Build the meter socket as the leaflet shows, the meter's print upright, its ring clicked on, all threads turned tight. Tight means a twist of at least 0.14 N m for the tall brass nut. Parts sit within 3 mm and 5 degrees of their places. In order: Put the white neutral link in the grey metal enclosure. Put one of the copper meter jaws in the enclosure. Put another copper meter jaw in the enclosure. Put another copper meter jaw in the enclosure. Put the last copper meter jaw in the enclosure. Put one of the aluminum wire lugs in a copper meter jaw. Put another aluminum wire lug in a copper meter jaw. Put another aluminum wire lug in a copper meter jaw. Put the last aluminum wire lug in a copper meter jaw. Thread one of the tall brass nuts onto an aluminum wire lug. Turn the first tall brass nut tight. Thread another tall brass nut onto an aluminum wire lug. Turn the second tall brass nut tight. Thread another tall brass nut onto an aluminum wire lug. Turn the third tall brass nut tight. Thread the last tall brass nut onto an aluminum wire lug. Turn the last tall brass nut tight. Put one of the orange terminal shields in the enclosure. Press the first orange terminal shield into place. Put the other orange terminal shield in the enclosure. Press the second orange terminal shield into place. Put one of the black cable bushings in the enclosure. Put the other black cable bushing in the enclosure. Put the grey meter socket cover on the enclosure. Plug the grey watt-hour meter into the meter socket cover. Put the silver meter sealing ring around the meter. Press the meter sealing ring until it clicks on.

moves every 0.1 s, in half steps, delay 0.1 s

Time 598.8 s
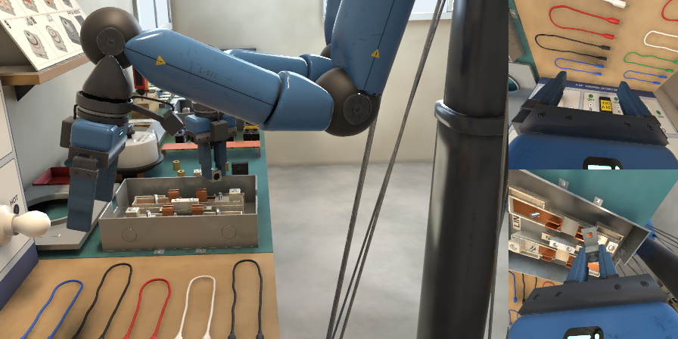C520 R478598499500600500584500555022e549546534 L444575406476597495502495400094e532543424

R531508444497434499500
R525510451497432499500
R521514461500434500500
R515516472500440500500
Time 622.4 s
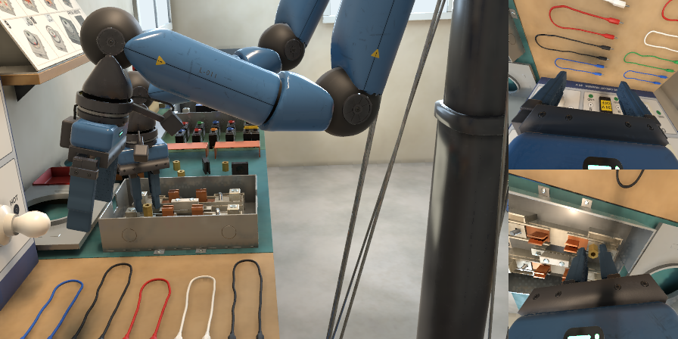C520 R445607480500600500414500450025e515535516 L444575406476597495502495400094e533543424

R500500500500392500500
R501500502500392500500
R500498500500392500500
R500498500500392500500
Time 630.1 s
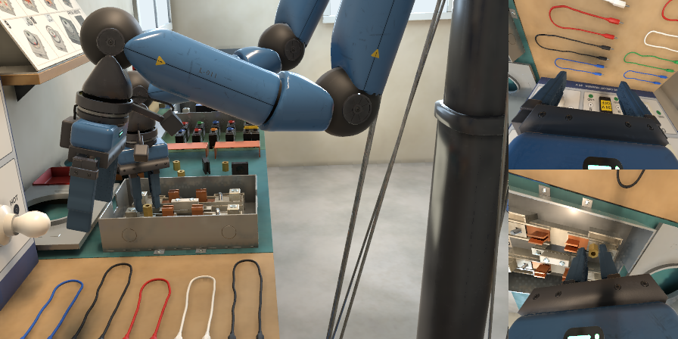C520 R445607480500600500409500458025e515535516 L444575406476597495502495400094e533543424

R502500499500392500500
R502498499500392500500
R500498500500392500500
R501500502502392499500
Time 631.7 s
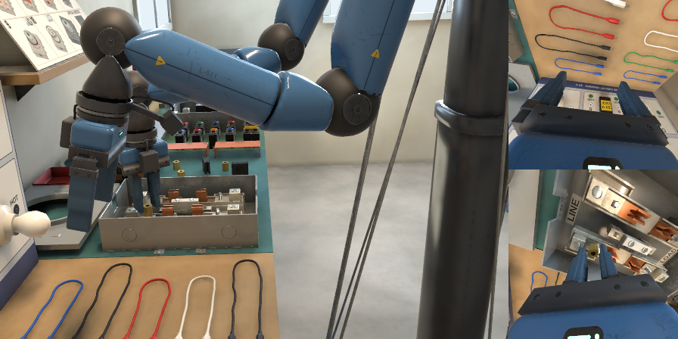C520 R445607480500600500576500565025e515535516 L444575406476597495502495400094e533543424

R500500500500430500500
R500498500500468500500
hold
hold
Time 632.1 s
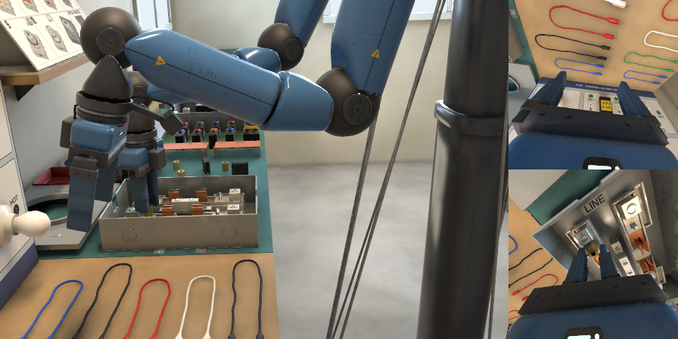C520 R445607480500600500534500594025e515534516 L444575406476597495502495400094e533543424

R502500499500500500475
hold
hold
hold
R500500500
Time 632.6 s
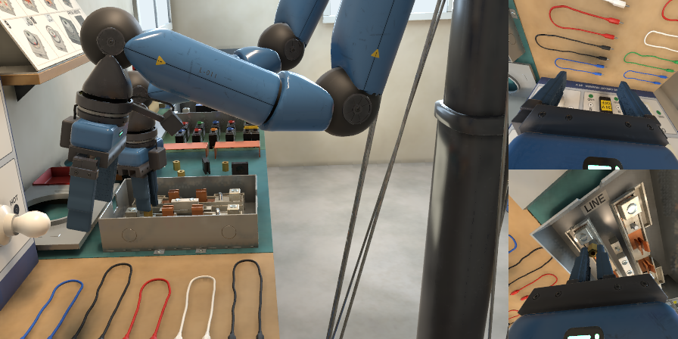C520 R446607480500600500534499594016e515535516 L444575406476597495502495400094e533543424

hold
R500500500500522500500
R500500500500556500500
R500500500500584500500
R500500500501600502500
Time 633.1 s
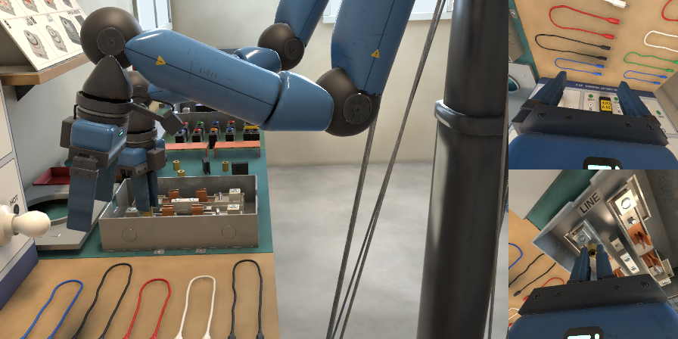C520 R446607480500600500552500585016e515534516 L444575406476597495502495400094e533543424

R500500500501606502500
R500500500500608500500
R500500500500608500500
R500500500501608502500
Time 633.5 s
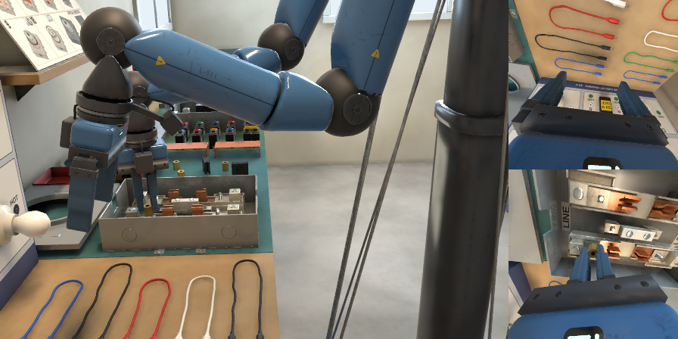C520 R445607480500600500598500522016e515534516 L444575406476597495502495400094e533543424

R501500502501608502500
R501500502500608500500
R501498502500608500500
R502498499501608502500
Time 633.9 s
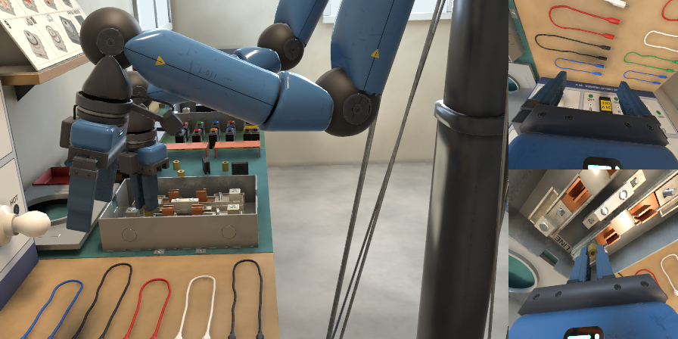C520 R445607480500600500582500443016e515534516 L444575406476597495502495400094e533543424

R502498499501608502500
R502498499501608502500
R502498499500608500500
R502498499500608500500
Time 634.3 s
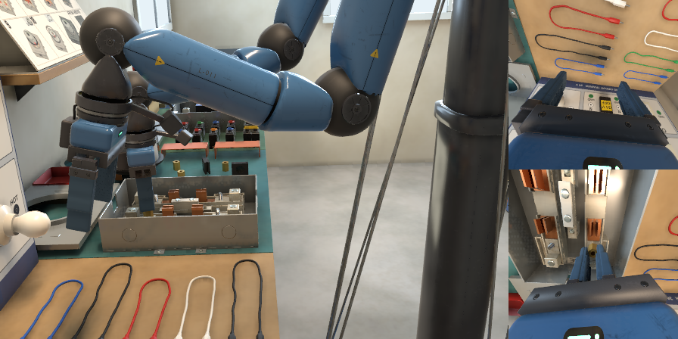C520 R445607480500600500513500401016e515534516 L444575406476597495502495400094e532543424

R502498499501608502500
R502498499501608502500
R502498499500608500500
R502498499500608500500
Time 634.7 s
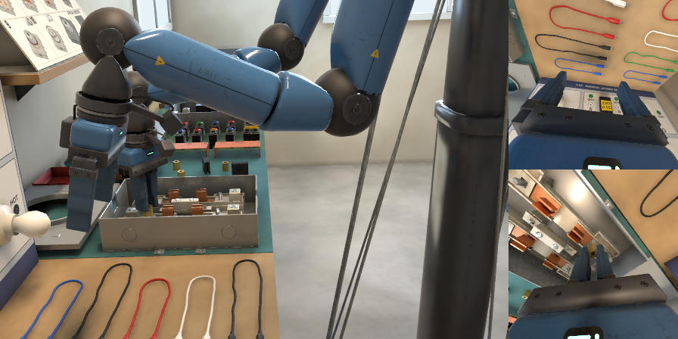C520 R445607480500600501436500423016e515535516 L444575406476597495502495400094e532543424

R502498499500608500500
R502498499500608500500
R502498499501608502500
R501498497501608502500
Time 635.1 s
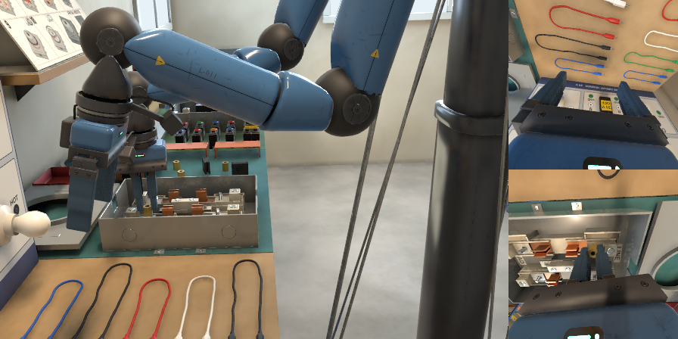C520 R445607480500600500401500485016e515534516 L444575406476597495502495400094e533543424

R501498497501602502500
R499498498499594503500
R499498498499570503500
R500498500500532500500
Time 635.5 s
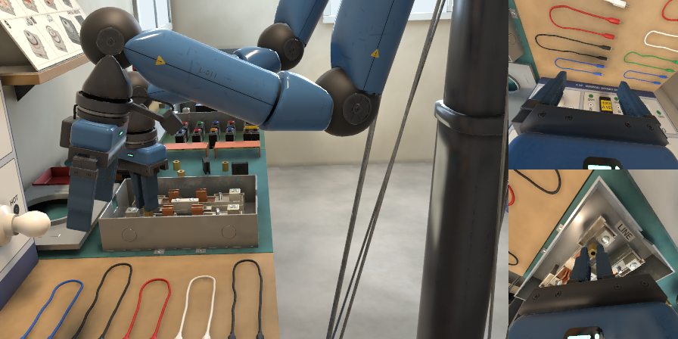C520 R445607480500600500426500567016e515534516 L444575406476597495502495400094e533543424

R500498500500508500500
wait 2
R499498498500500500510
R499498498500500500509
hold
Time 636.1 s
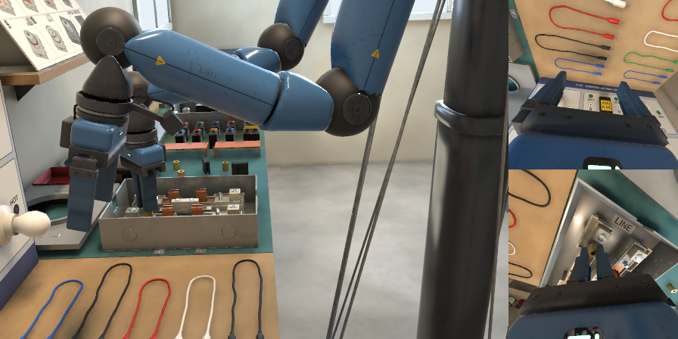C520 R446607480500600500436500577016e515534516 L444575406476597495502495400094e533543424

hold
hold
hold
R503500501500480500500
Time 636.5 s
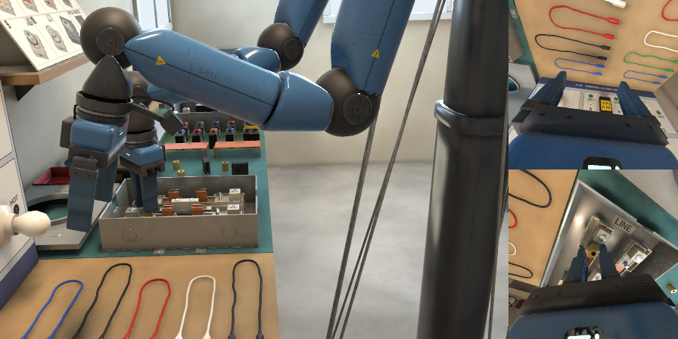C520 R445607480500600500436500577025e515534516 L444575406476597495502495400094e533543424

R503500501500444500500
R501500502500416500500
R500498500500400500500
R500498500500394500500
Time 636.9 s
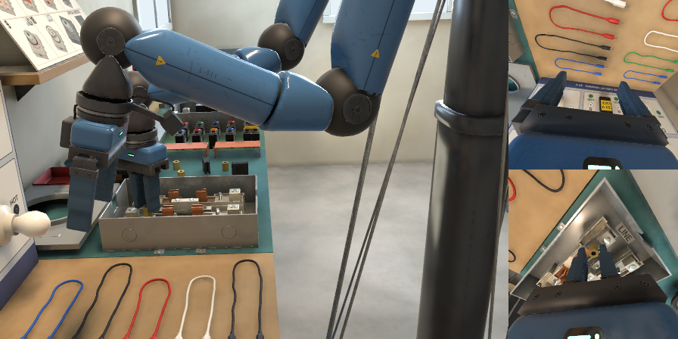C520 R446607480500600500417500556025e515535516 L444575406476597495502495400094e533543424

R500500500500392500500
R500500500500392500500
R501500502499392498500
R501500502499392498500
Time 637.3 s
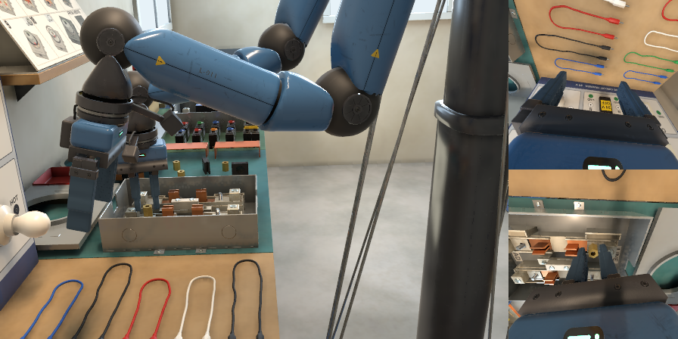C520 R445607480500600500405500468025e515535516 L444575406476597495502495400094e533543424

R500500500500392500500
R501498497500392500500
R502498499500392500500
R500500500500392500500
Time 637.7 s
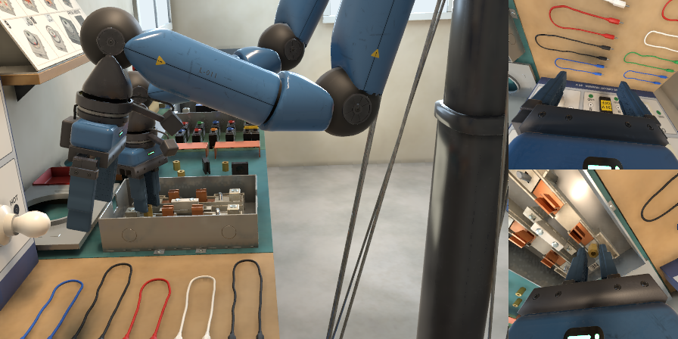C520 R445607480500600500450500413025e515535516 L444575406476597495502495400094e533543424

R500500500500392500500
R500498500500392500500
R500500500500392500500
R501500502502392499500
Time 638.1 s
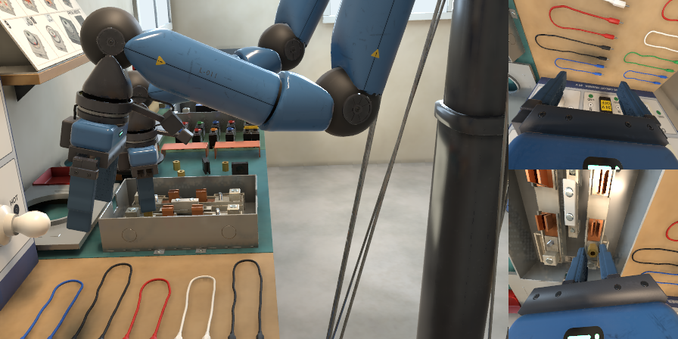C520 R445607480500600500540500408025e515535516 L444575406476597495502495400094e533543424

R500498500502392499500
R500498500500392500500
R500500500500392500500
R500500500500392500500
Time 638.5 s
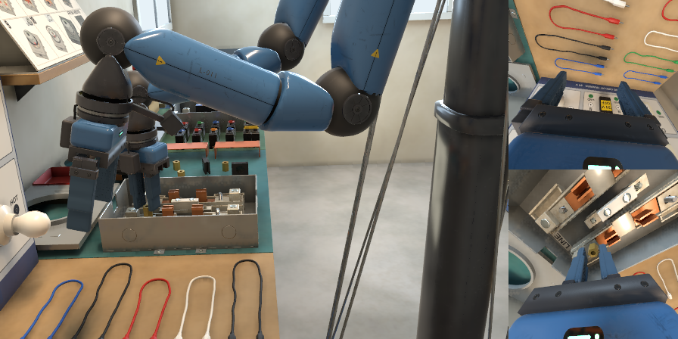C520 R445607480500600500595500468025e515535516 L444575406476597495502495400094e533543424

R500500500500392500500
R500500500500392500500
R502500499500392500500
R502498499500396500500
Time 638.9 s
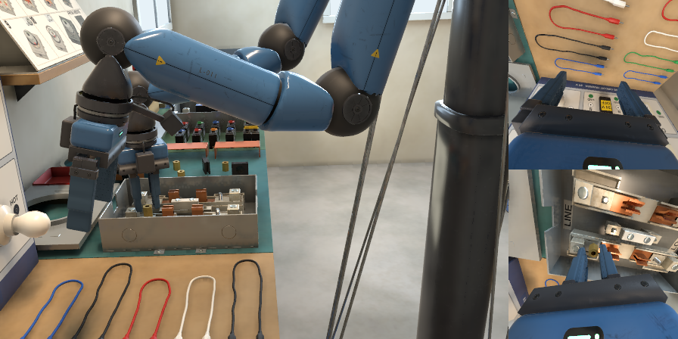C520 R445607480500600500588500548025e515535516 L444575406476597495502495400094e533543424

R501498502500406500500
R501500502500432500500
R500500500500468500500
hold
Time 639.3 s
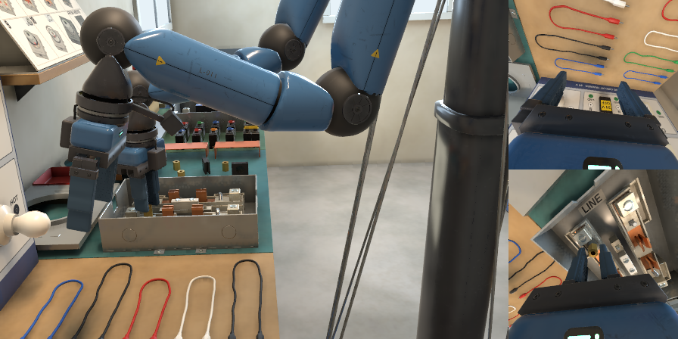C520 R445607480500600500538500593025e516535516 L444575406476597495502495400094e533543424

hold
R500500500500502500475
hold
hold
hold
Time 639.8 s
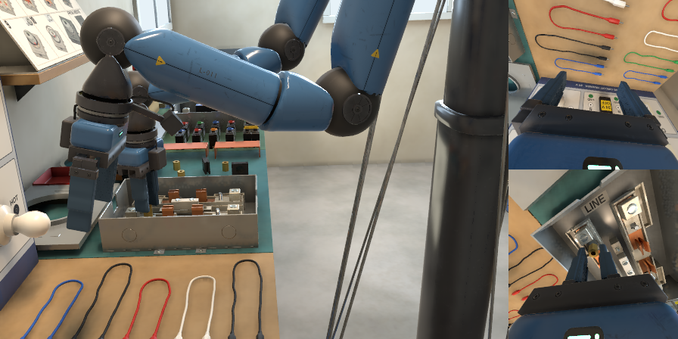C520 R445607480500600500535500594019e515535516 L444575406476597495502495400094e533543424

hold
hold
R500498500500520500500
R500498500500554500500
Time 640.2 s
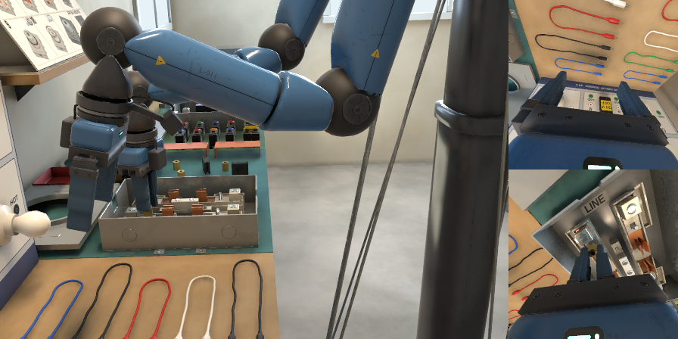C520 R445607480500600500535500594016e515535516 L444575406476597495502495400094e533543424

R502498499500584500500
R502498499500600500500
R500498500500606500500
R500498500500608500500
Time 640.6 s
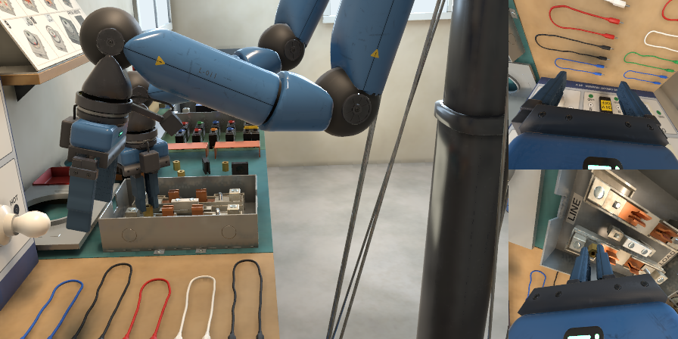C520 R445607480500600500586500551016e515535516 L444575406476597495502495400094e532543424

R500498500500608500500
R500498500500608500500
R502498499500608500500
R502498499500608500500
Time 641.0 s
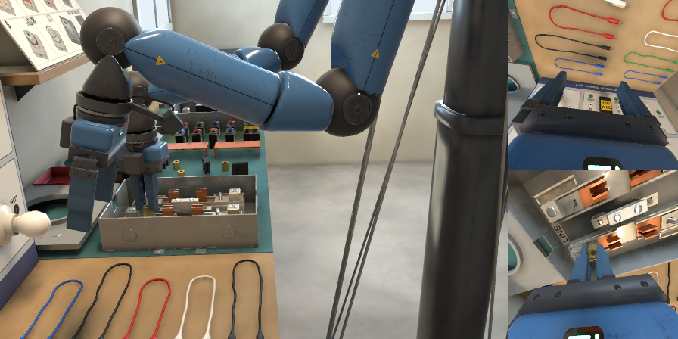C520 R445607480500600500596500471016e515535516 L444575406476597495502495400094e533543424

R502498499500608500500
R502498499500608500500
R500498500501608502500
R500498500501608502500
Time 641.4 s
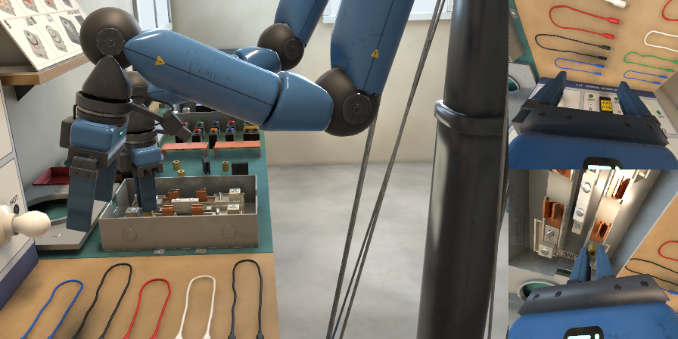C520 R445607480500600500552500415016e515535516 L444575406476597495502495400094e532543424

R500498500500608500500
R500498500500608500500
R502498499500608500500
R502498499500608500500
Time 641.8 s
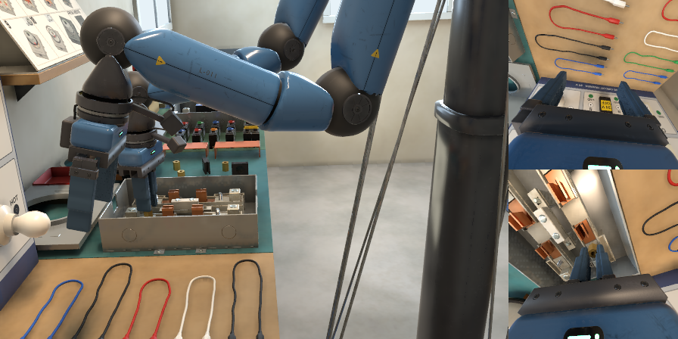C520 R445607480500600500462500407016e515535516 L444575406476597495502495400094e533543424

R502498499500608500500
R502498499501608502500
R500498500501608502500
R500498500500608500500
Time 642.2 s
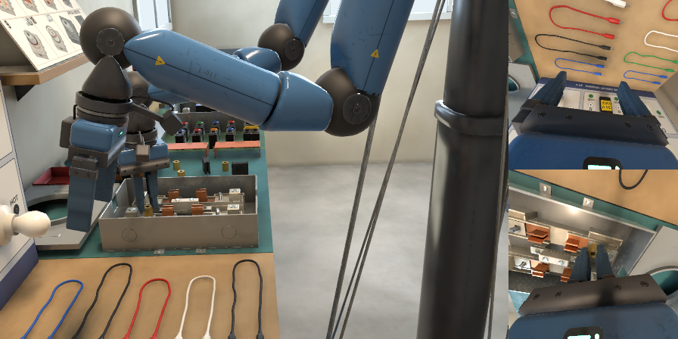C520 R445607480500600500406500465016e515535516 L444575406476597495502495400094e533543424

R500498500500608500500
R500498500500608500500
R500498500500604500500
R502498499500594500500
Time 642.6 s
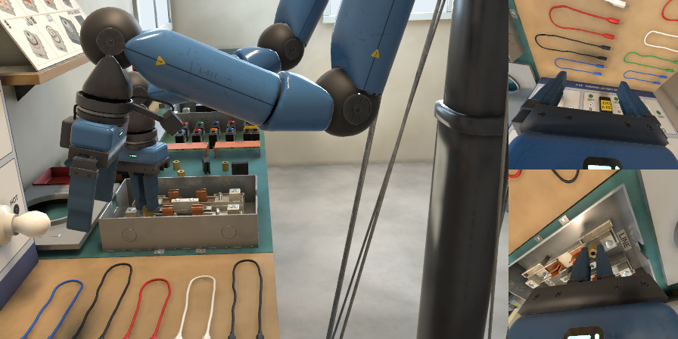C520 R445607480500600500411500545016e515534516 L444575406476597495502495400094e533543424

R502498499500568500500
R502496499500532500500
hold
hold
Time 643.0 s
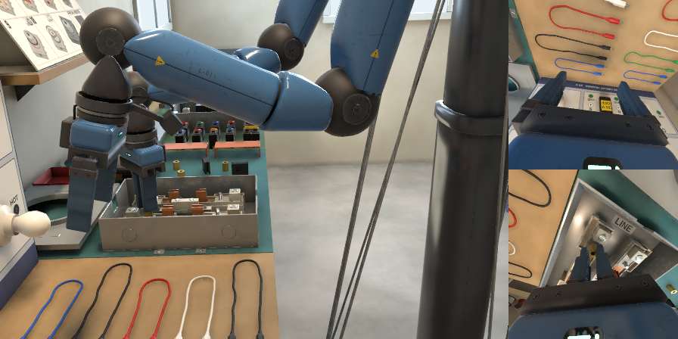C520 R445607480500600500436500577016e515535516 L444575406476597495502495400094e533543424

hold
hold
R500496500500500500510
R500496500500500500509
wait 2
R503502501500484500500
